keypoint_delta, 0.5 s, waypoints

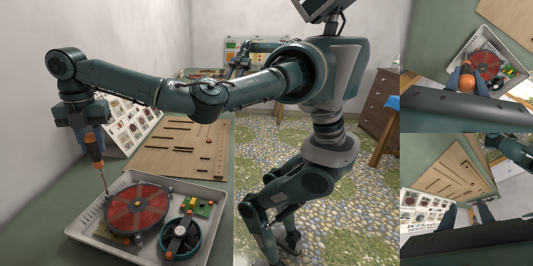R 176 253 1090, -41 70 -59, 83 1 -56, 46. L -277 276 444, 0 100 0, 99 0 14, 29. Base. Camera 1275, 0 47 88, 100 1 0

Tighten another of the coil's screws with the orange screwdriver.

R500500500 L500510500488499499514499503
